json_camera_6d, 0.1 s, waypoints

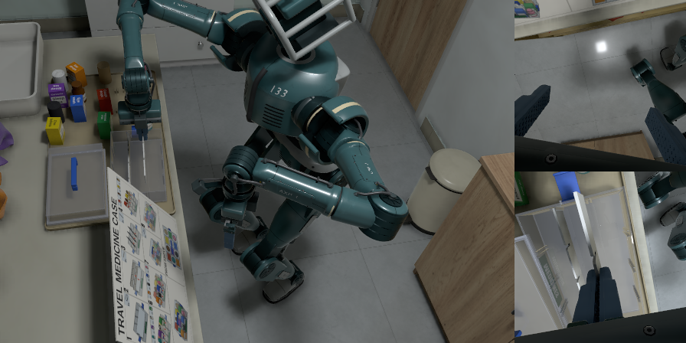R -326 -103 1445, -10 60 79, 98 -8 18, 2. L -51 118 1174, -9 63 77, 20 -75 63, 110. Base. Camera 2008, 9 -63 -77
{"right": {"position": [-0.326, -0.103, 1.445], "rotation": [-0.168, -0.797, 0.580, 0.981, -0.077, 0.179], "gripper": 0.002}, "left": {"position": [-0.051, 0.118, 1.174], "rotation": [-0.976, -0.209, 0.057, 0.198, -0.749, 0.633], "gripper": 0.110}, "base": [0.000, 0.000, 0.000]}

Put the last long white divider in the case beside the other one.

{"right": {"position": [-0.327, -0.103, 1.445], "rotation": [-0.169, -0.796, 0.580, 0.981, -0.078, 0.179], "gripper": 0.000}, "left": {"position": [-0.051, 0.118, 1.174], "rotation": [-0.977, -0.205, 0.056, 0.194, -0.751, 0.632], "gripper": 0.110}, "base": [0.000, 0.000, 0.000]}
